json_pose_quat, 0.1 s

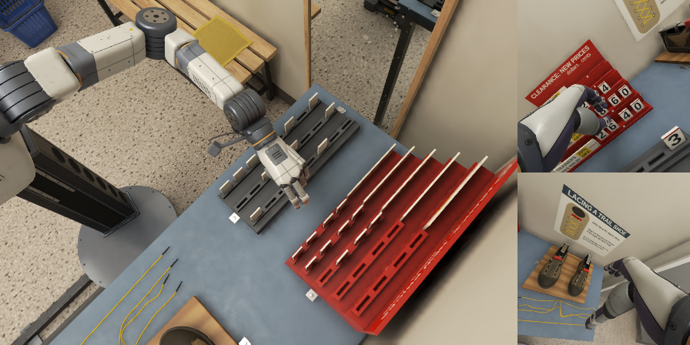R 497 6 506, 0 0 -100, 100 0 0, 96, tips 15 -12 123, 21 106 124, 4 106 125, -13 107 122, -28 104 102. L 470 562 151, 42 0 -91, -91 -2 -42, 17, tips 16 -43 123, 21 -75 126, 4 -75 125, -9 -33 67, -20 -33 62. Base. Camera 713 439 990, -37 10 -92, 55 82 -13
{"right": {"position": [0.497, 0.006, 0.506], "rotation": [0.001, -0.707, -0.707, 0.000], "gripper": 0.096, "thumb": [0.015, -0.012, 0.123], "index": [0.021, 0.106, 0.124], "middle": [0.004, 0.106, 0.125], "ring": [-0.013, 0.107, 0.122], "little": [-0.028, 0.104, 0.102]}, "left": {"position": [0.470, 0.562, 0.151], "rotation": [0.150, -0.698, 0.683, -0.152], "gripper": 0.017, "thumb": [0.016, -0.043, 0.123], "index": [0.021, -0.075, 0.126], "middle": [0.004, -0.075, 0.125], "ring": [-0.009, -0.033, 0.067], "little": [-0.020, -0.033, 0.062]}, "base": [0.000, 0.000, 0.000]}

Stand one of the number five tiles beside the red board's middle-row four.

{"right": {"position": [0.498, 0.006, 0.506]}, "left": {"position": [0.417, 0.561, 0.133], "rotation": [0.154, -0.703, 0.678, -0.151], "index": [0.021, -0.076, 0.126], "middle": [0.004, -0.076, 0.126], "ring": [-0.010, -0.033, 0.067], "little": [-0.019, -0.034, 0.063]}}
